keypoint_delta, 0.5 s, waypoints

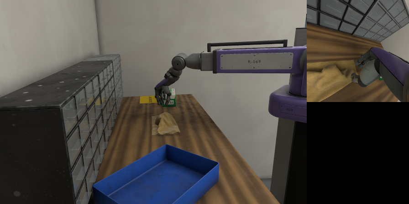R 37 334 1142, 6 100 -4, -75 7 65, 28, tips 15 27 121, 21 70 123, 4 69 123, -12 70 120, -27 71 108. Camera 423, -1 28 96, 100 3 0

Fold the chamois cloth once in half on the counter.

R514520371462503493513498515t500500500i500499500m500499500r500500500l500500500
